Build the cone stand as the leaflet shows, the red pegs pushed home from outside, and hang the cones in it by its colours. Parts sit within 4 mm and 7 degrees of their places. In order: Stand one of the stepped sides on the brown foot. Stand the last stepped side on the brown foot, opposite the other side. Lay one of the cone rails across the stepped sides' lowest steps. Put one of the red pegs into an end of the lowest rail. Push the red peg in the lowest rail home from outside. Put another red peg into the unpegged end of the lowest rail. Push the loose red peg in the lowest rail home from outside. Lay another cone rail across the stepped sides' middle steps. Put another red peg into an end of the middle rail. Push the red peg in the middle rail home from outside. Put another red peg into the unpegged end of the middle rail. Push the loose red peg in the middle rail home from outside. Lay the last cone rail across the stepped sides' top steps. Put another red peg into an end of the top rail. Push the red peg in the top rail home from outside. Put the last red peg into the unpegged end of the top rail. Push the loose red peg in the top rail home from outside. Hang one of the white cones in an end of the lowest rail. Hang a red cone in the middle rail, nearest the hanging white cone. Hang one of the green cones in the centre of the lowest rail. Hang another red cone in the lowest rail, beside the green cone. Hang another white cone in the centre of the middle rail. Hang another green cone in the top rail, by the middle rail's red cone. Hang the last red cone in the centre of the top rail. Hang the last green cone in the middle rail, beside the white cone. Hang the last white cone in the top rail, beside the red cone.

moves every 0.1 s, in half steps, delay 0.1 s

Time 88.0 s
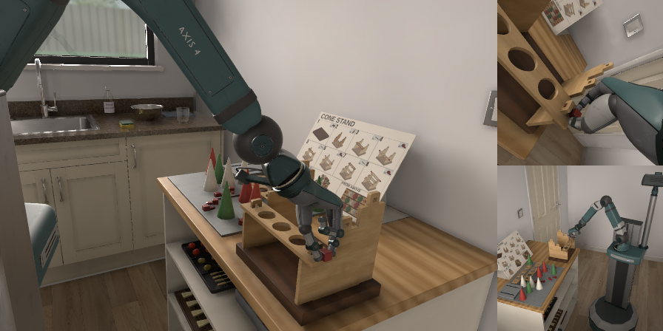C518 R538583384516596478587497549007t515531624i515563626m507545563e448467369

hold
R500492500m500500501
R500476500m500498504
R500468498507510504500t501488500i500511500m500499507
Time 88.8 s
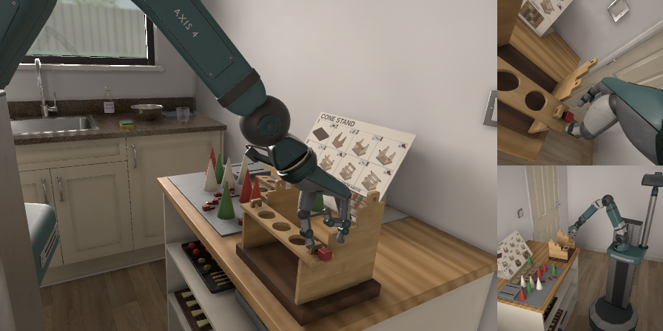C518 R538577384504600491596498527028t515517624i515577626m507543570e445465367

R500500492549572510500
R498500493550570504500m500500501
R496500493552570496500
R492502492554568488500
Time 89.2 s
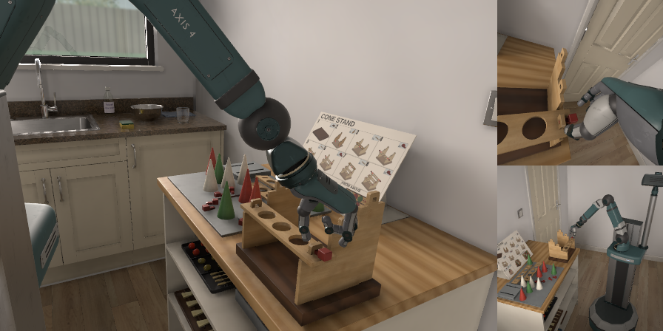C518 R538577384501597523598503482029t515516624i515578626m506543574e445465366

R489504493558564481500
R487506495559558475500
R488510497559550469500
R490510500558542465500
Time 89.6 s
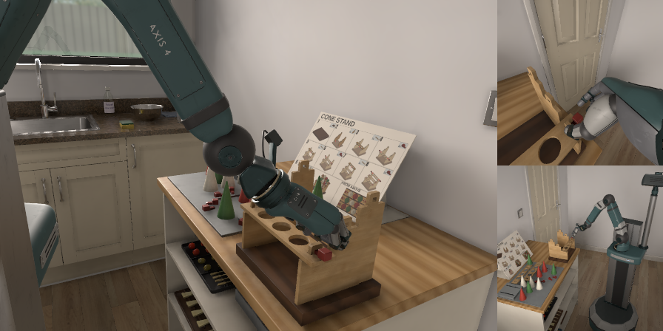C518 R537577384535575556578509439029t515516624i515578626m506543574e444465365

R490510500556532462500
R492508500545522466500
R494506501531512475500
R498504501518506486500
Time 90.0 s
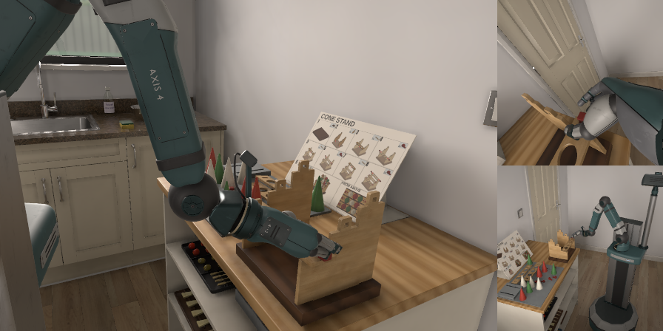C518 R536577385562540567567516428029t515516624i515578626m506543574e453470366

R500500500508502494500
R500500500
R500500500
hold
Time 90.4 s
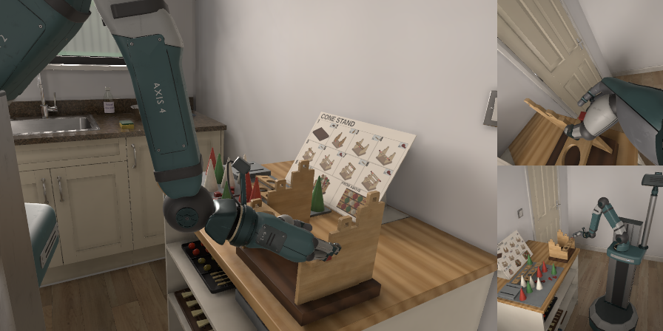C518 R536577385565534568567517427029t515516624i515578626m506543574e456473367

hold
R500508500499500498500
R500518498497500497500
R500526498
R500526500499500498500
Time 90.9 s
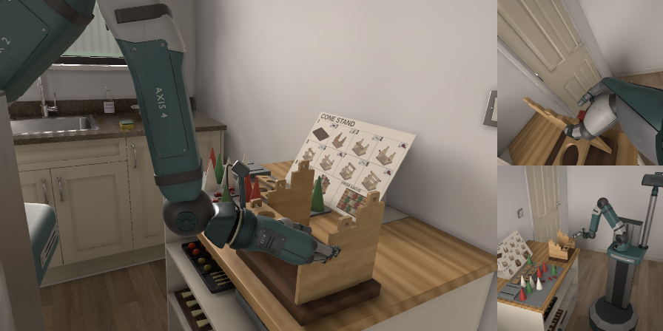C518 R536579385565534568567515428029t515516624i515578626m506543574e458475367

R500524500
R500520500498500500500
R500512500
Rt500505500i500495500
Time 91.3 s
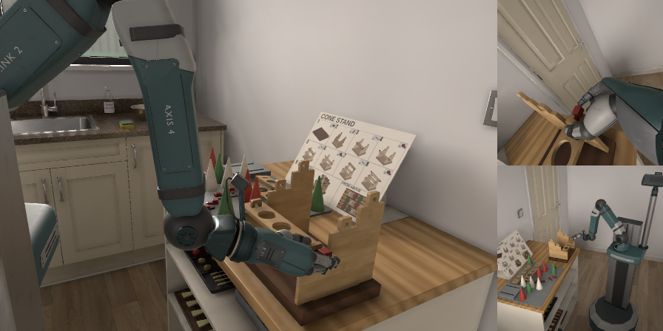C518 R536584385566534568567514428029t515516624i515578626m506543574e463479367

R500500502502500500500t500507499i500493499
R498498501503500503500t500504500i500496500
R497498503t500503500i500496500
R497500503503500503500t501510499i501489498m500500498
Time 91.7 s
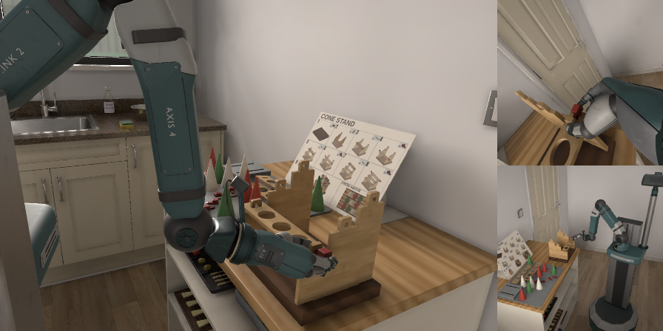C518 R536585385565534568567515428024t515520624i515574625m506543574e463479368

R497500503503500503500t502518496i502480495m500500497
R497500503503500503500t503526493i503474492m500500497
R497500503503500503500t503525493m500500497
Rt503525492i503476492m500500497
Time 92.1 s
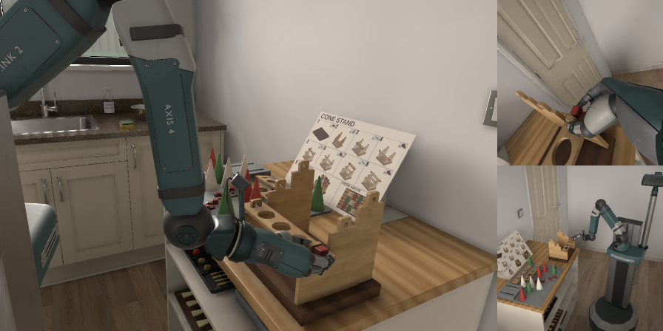C518 R536585385565533568567518428016t515524624i516568625m506543571e462479368

Rt502519495i502482495m500500497
Rt502520494i503479494m500500497
Rt503523493i504477492m500500497
Rt503525492i504475491m500500497
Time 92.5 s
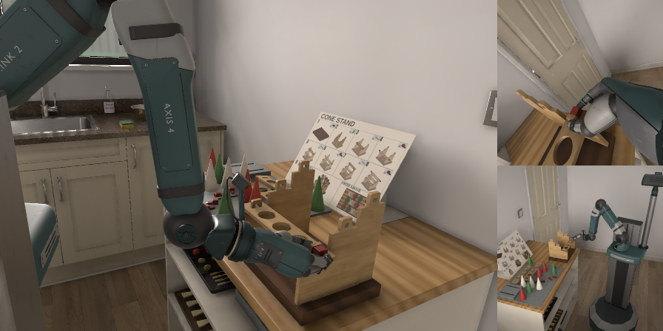C518 R535585385565533568566519428013t515527624i515566625m506543567e462478368

Rt503526492
Rm500501498
hold
hold
R500500502t502524492m500501499
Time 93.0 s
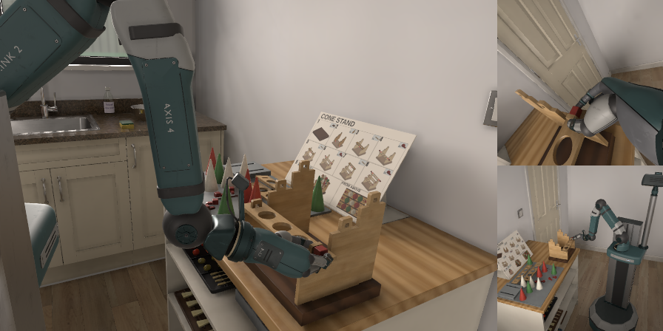C518 R535585385565533568566519428013t516527624i517567625m506545563e462478368

hold
R499500504t502523493i502476492
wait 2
Rt503521494i503479493
Rt503519494i503481493
Rt502514496i502486496
Rt501505499i501495499
Rt500499500i500501500
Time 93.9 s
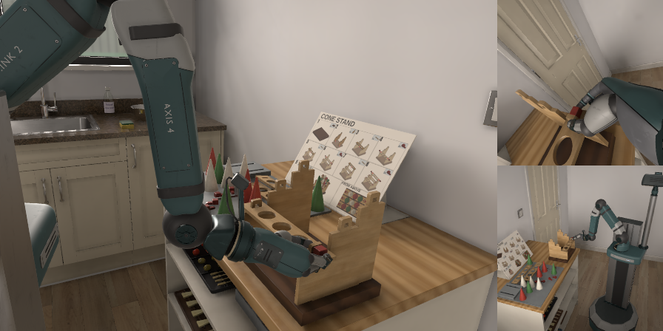C518 R535585386565533568567519428014t515526624i515567625m506545563e462479368

Rt500497500i500503500
Rt500496500i500504500
hold
Rt500498500
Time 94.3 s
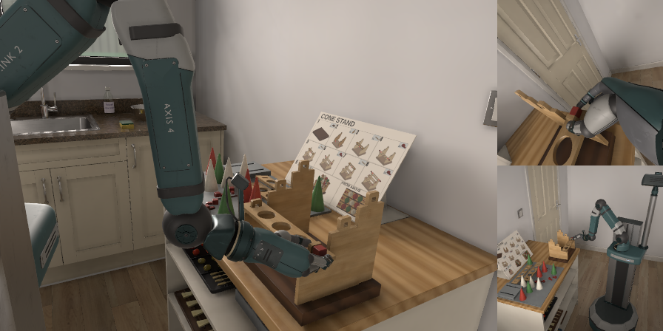C518 R535585386565533569567519428020t515523624i515570625m506545563e462479368

Rm500499503
R500498500m500499507
R500484500m500498507
R500470502t500494500i500506500m500500507
R490462514497496503500m500500505
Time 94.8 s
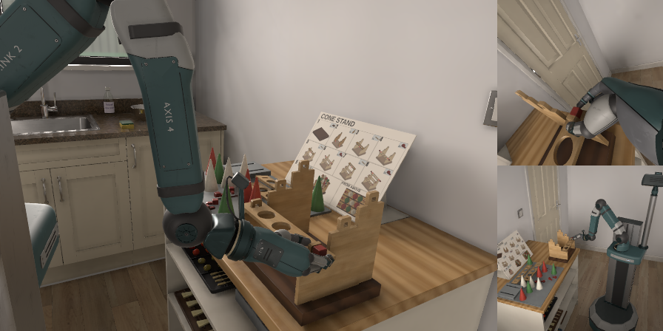C518 R535584386565533569567519428021t515522624i515572625m506543569e461478368

R480462530492490506500
R464470553487482511500
R451480575482476514500m500500501
R443484589479470518500
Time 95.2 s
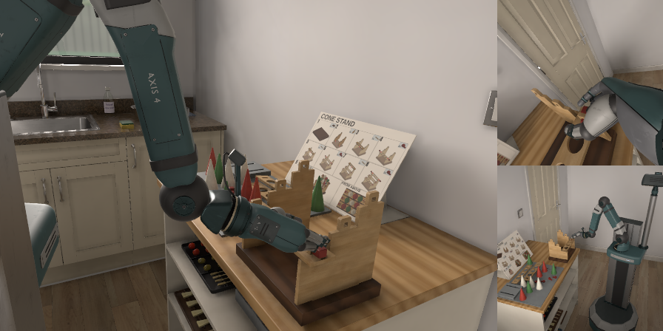C518 R531577392558540571570519432029t515516624i515577625m506543574e451470369

R440484595477466517500
R440482596475462517500
R439484598474460514500
R441486601474458514500
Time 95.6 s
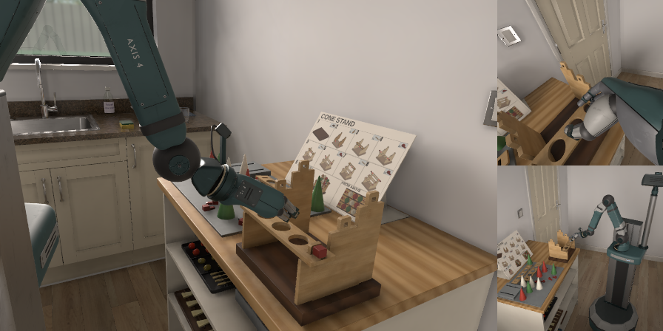C518 R518574410535557574583518447030t515516624i515577625m506543574e437462373

R442486603472458512500
R444490606473454510500
R447498609471452507500
R454508614472452506500
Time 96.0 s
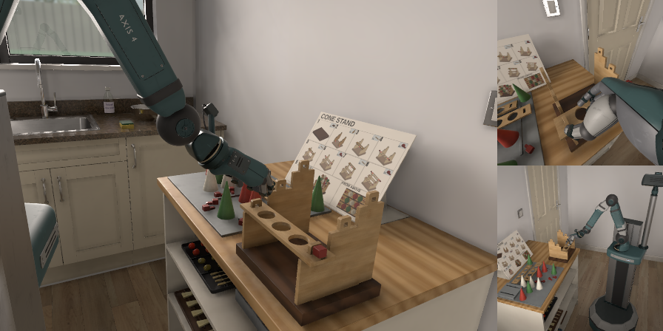C518 R505572430508573567594517470030t515516624i515577625m506543574e428459375

R461518618472452504500
R467526620475450500500
R471534621476450498500
R477540620476452496500
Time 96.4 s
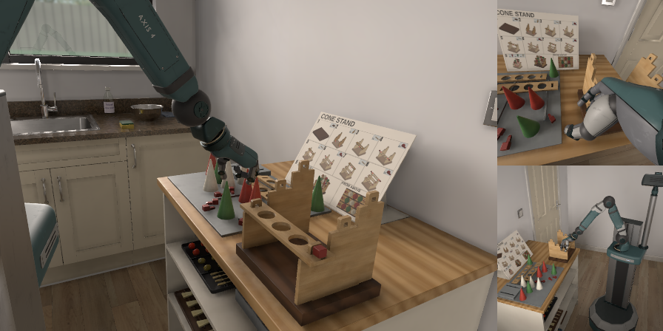C518 R496576452485585550599516501030t515516624i515577625m506543574e430462384

R481544621477452494500
R481548619479450493500
R481548619480450491500
R480548617481448487500
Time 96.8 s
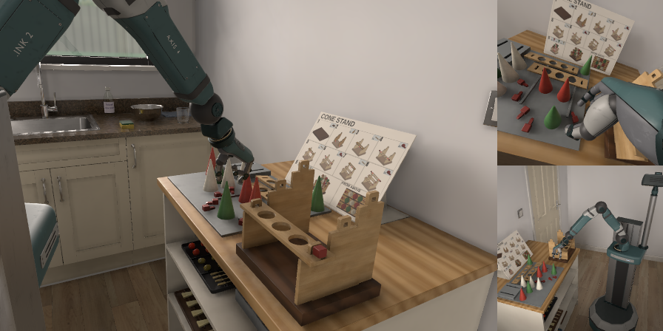C518 R492585476475593526593516533030t515516624i515577625m506543574e437472400

R480548617481446485500
R480548617483446484500
R478550616485446484500
R478548610488446483500
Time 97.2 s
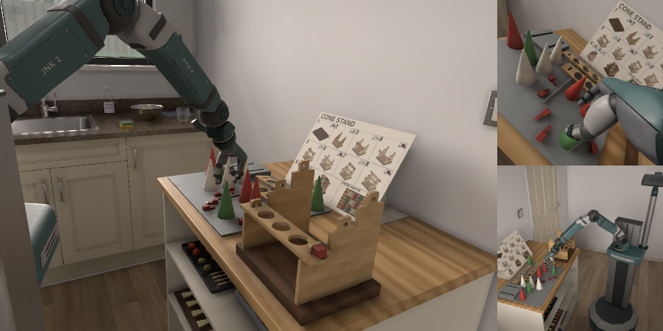C518 R488595499478597503575515564030t515516624i515577625m506543574e440487417

R480544600490450483500
R486532575493462486500
R491522547496476491500
R494510523
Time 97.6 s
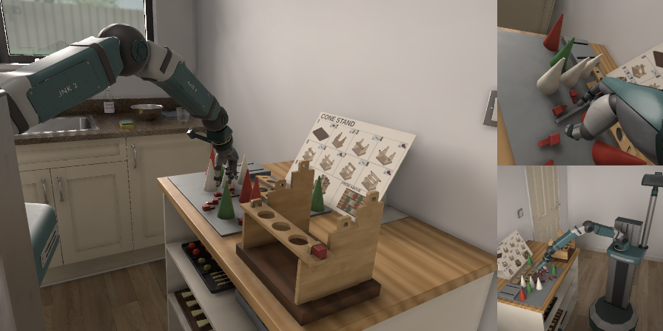C518 R484603518491599488551515585030t515516624i515577625m506543574e440505429

hold
R500502502502500499500
hold
R500500500
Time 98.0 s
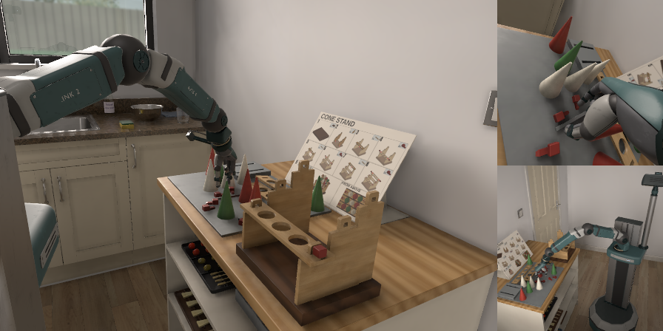C518 R484605521493599488547514587030t515516624i515577625m506543574e440508431

hold
hold
R500500498
hold
hold
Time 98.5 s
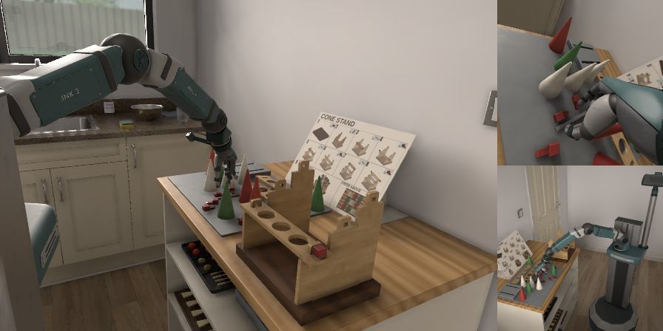C518 R484605521493599488547514587030t515516624i515577625m506543574e440508431

hold
R500516498
R501534496
R501542496498500500500
R504538501
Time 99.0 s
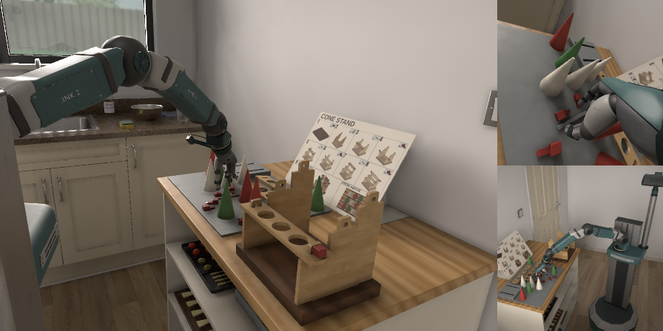C518 R484608520493599488547514587030t515516624i515577625m506543574e440510431

R512524501
R522508503500502500500
R527502507500504500500
R528500511500504500500
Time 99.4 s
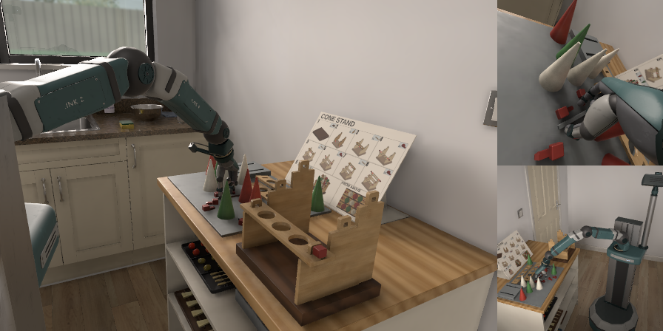C518 R486613520493599487547515587029t515516624i515577625m506543574e442515432

R526500512
R522498511500502500500t500506500i500494500
R511486507t500512500i500488500
R502476500502500499500t500508500i500492500
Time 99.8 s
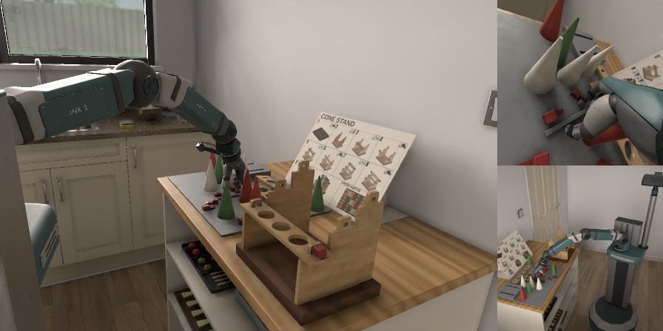C518 R492613523493599487549515586028t515517624i515576625m506543574e444521433

R496470507507498496500t500507499i500494499m500500499
R495472519512498493500t500502500i500497500m500500501
R495480538519496488500t500502500m500500501
R496484549524494485500t500499500i500499500
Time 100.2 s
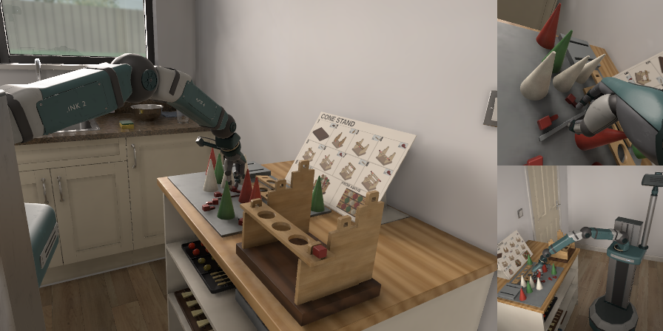C518 R492608525496600492549509587013t515527624i516566625m506543574e443517432

R496490542521496489500t501510498i501489497m500500498
R497494528514498491500t500502500i499500500m500500499
R499496514507498496500t500505499i500495499m500500499
Rt499497501i499505501m500500501
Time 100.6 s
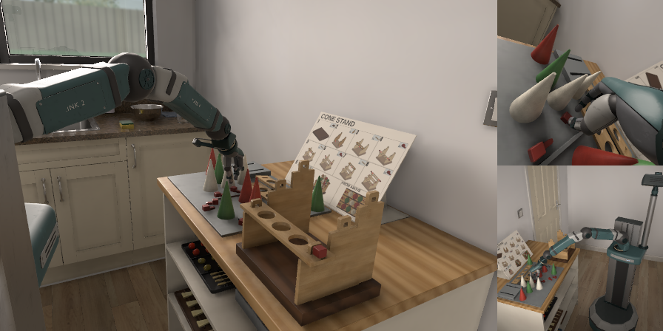C518 R491606534504600506546493588005t516532623i516560624m506543573e441517433

R498500501
hold
R500500500
hold
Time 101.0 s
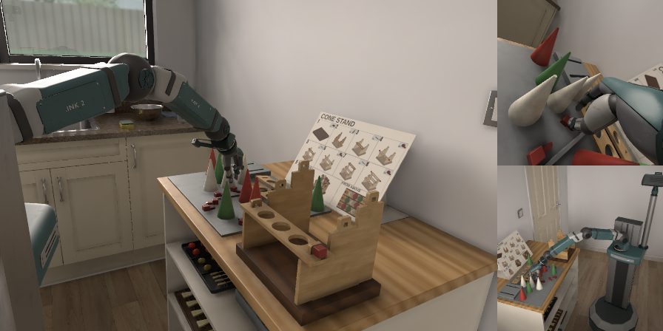C518 R491605535505600507546492589010t515529624i515564625m506543574e441517433

hold
R502500500
hold
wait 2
R500510498503506503500
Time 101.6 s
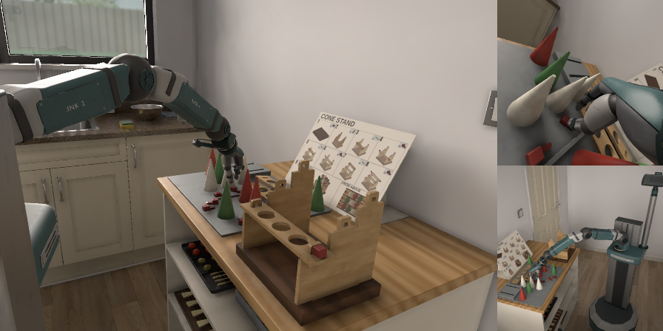C518 R491605535505600507546492588010t515529624i515565625m506543574e441517433

R503522497506512508500
R503530497506514510500
R502532499506512510500
R502528500505508505500
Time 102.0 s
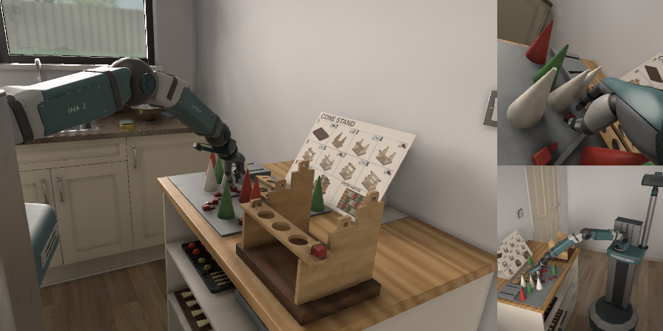C518 R492609534501600510552491585010t515529624i515565625m506543574e442519434

R500522500t500505500i500496500
R500514500500500500500
Ri500496500
Rt500501500i500499500
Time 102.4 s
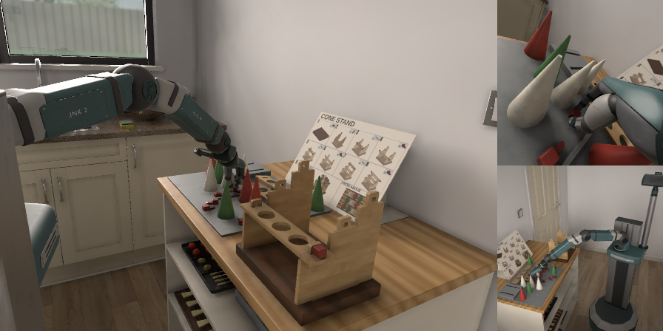C518 R492614534499599512555491583006t515532624i515563625m506543574e442522434

Rt501504499i501495499m500500498
Rm500500497
R500500500500502502500t501505499i501494499m500500497
R500500498505508505500t500505499m500500497
R500500498509518513500m500500497
R503502497518530521500m500500497
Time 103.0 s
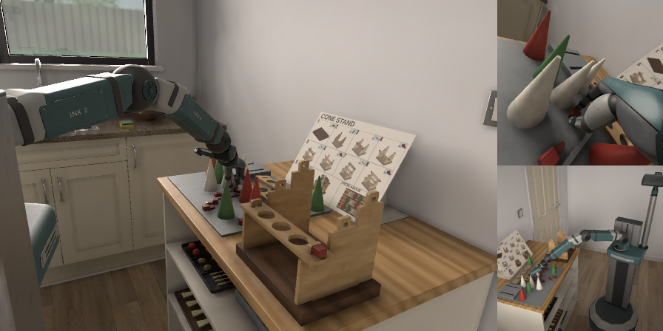C518 R492614534497599513557491581005t515532624i516561626m506544571e443522434

R503502495524540527500
R503502495523534522500m500500497
R503502497517522514500
R502500499509512506500
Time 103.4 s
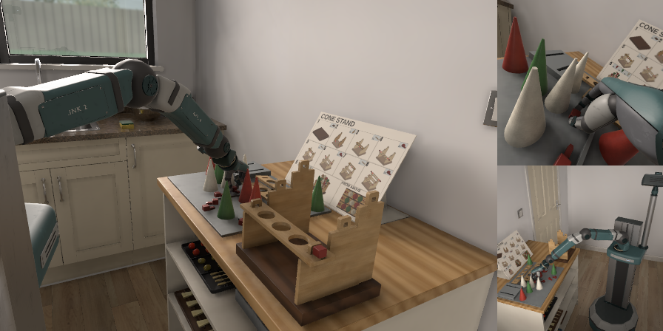C518 R492614534486595529576491564005t515532624i516561626m507544568e443520433

R500498498503504503500
R499484498
R496464491
R488444466
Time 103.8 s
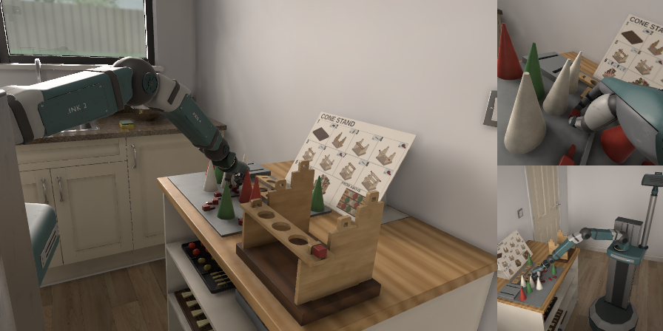C518 R492613534485593534579491560005t515532624i516561626m507544566e443518433

R478428439
R473418415498502500500
R476416402
R489416394496504499500
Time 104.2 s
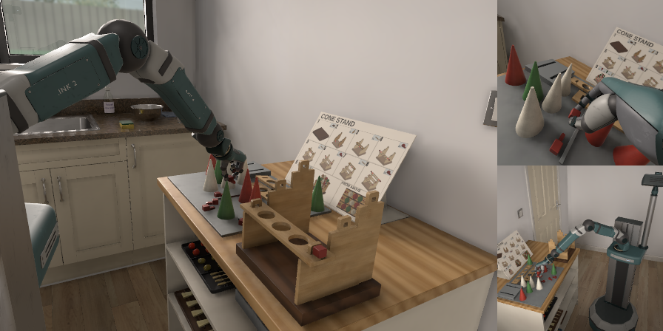C518 R488599523486593534580490559005t515532624i516561626m507544566e440499426

R504420392494506499500
R515428395494508499500
R522436400494508499500
R520454425494506499500
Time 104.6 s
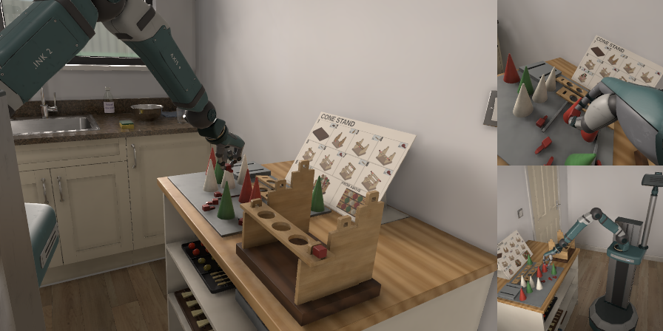C518 R488582500489594533582490556005t515532624i516561626m507544566e436478410

R516470450494504499500
R510488476
hold
hold
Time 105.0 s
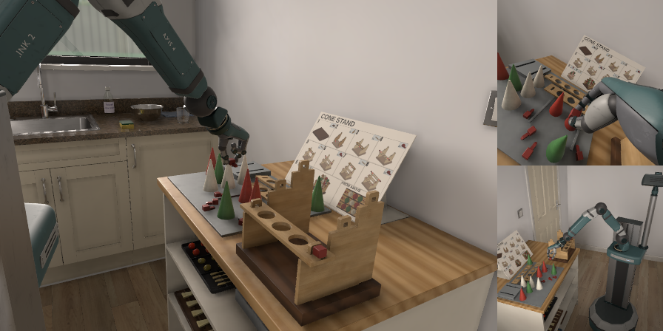C518 R492575489491595531584491553005t515532624i516561626m507544566e434471402

hold
B496500500
B484500500
B467500500
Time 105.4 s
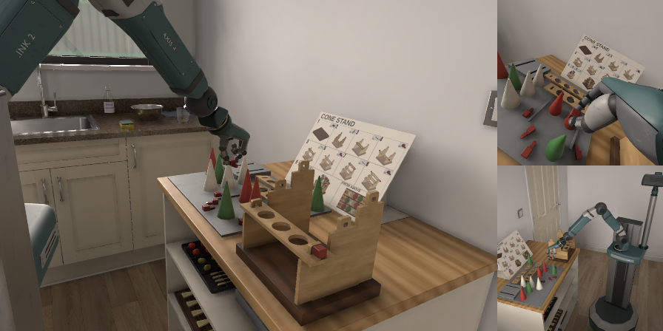C518 R492576488491595530584491553005t515532624i516561626m507544566e434471401

Rt502506498 B454500500
B448500500
B451500500
B461500500
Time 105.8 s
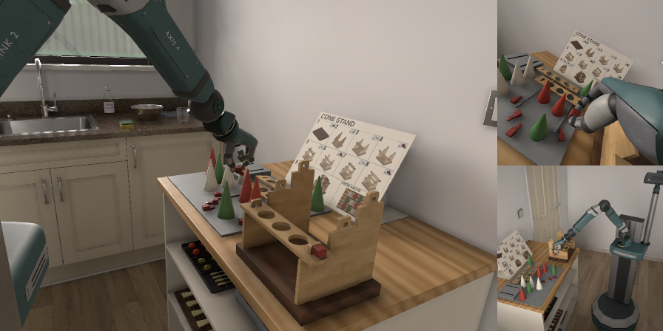C518 R498575469491595530584491553005t516533624i516561626m507544566e439471385

Rt500505499i500495498 B476500500
hold
hold
hold
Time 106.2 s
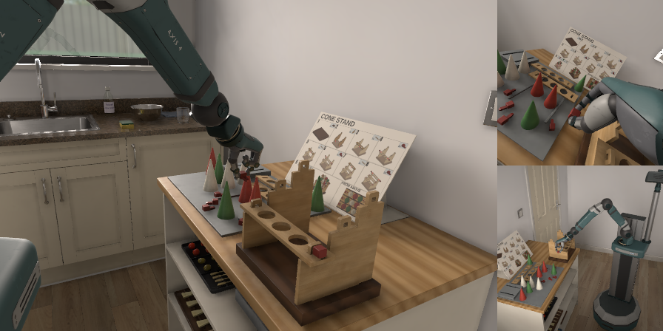C518 R500575461491595530584491553005t516532624i515561625m507544566e442471374

hold
hold
hold
hold
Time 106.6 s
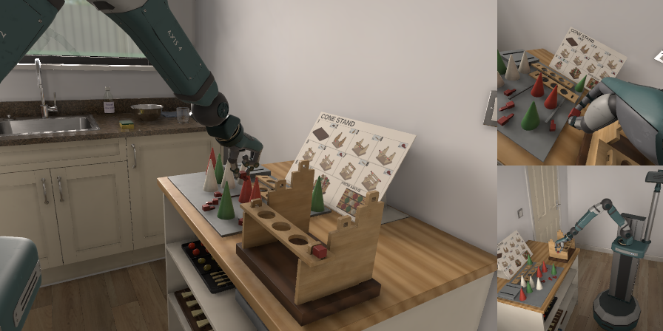C518 R500575461491595530584491553005t516532624i515561625m507544566e442471374

R503500488t500507498i501493498
R507500473498502500500t501511497i502489497m500501499
R512498449498506500500t501513496i502487496m500501498
R518500434499508498500m500501498
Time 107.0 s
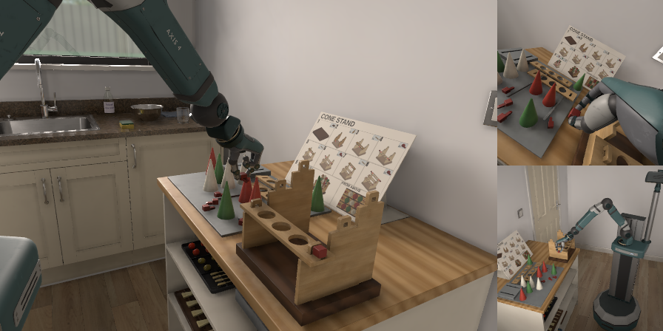C518 R501575458491595530585492553005t516533624i516561625m507544565e442470373

R517508436499508498500
R514516450496506499500m500500499
R509522473
R505524489
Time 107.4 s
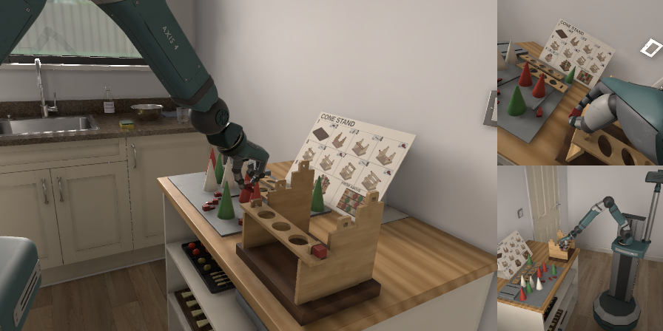C518 R504578446494596529587491548005t516533624i516561625m507545564e442468368

R501516496
hold
hold
R500500500
hold
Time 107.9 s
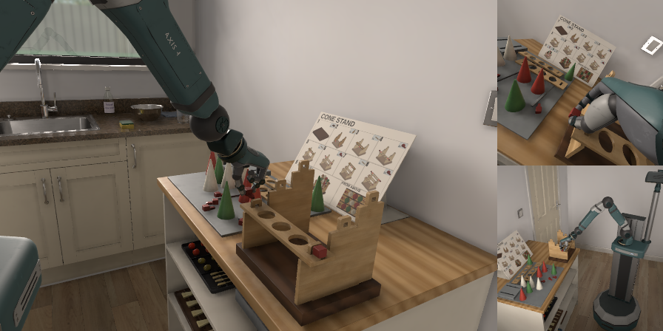C518 R504580445494596528587491548005t516533624i516561625m507545564e444469369

hold
hold
hold
R500500502
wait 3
R501508496
R503514495
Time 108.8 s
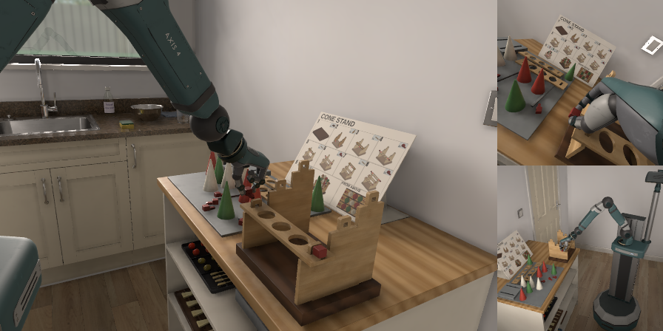C518 R504580445494596528587491548005t516533624i516561625m507545564e444469369

R506514491499500498500
R507508489
R505504489498500500500
R505502489498500500500
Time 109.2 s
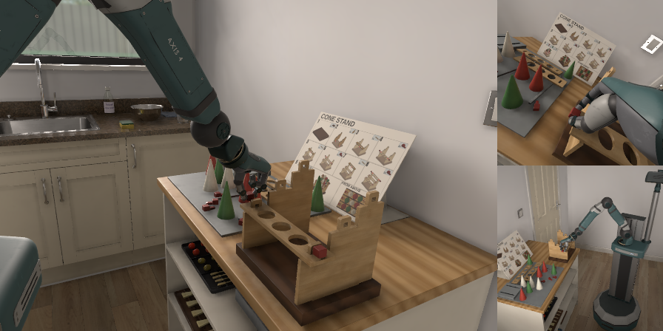C518 R505583443495596528587491548005t516533624i516561625m507545564e445470369

R507502487496500499500t500513496m500500499
R507502487
R508500485499500498500
R508500485499500498500
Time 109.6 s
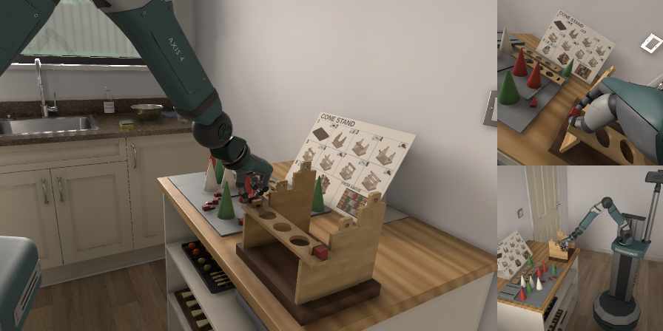C518 R507583441495597526587491549005t515533624i516561625m507545563e445470369

hold
hold
R499500506
R495500511502500500500
